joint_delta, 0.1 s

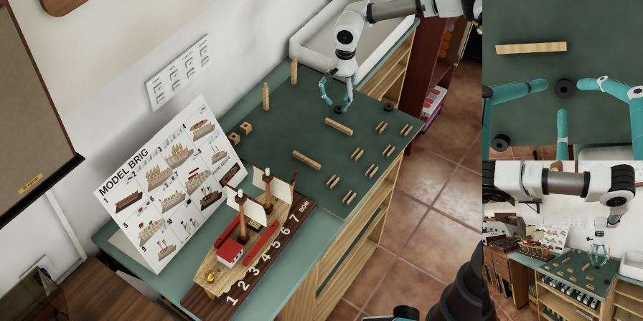R joints 74 84 -97 78 -87 67 -128, 417 -595 869, 0 0 -100, 52 -86 0, 47, tips 0 -30 200, 25 15 199, -26 15 199. Torso joints 438. Base. Camera 366 709 2112, 19 -62 -76, -97 -23 -6

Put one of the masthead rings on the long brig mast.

R497500500497500496497500t500501499i500500500m500500500 B500500500
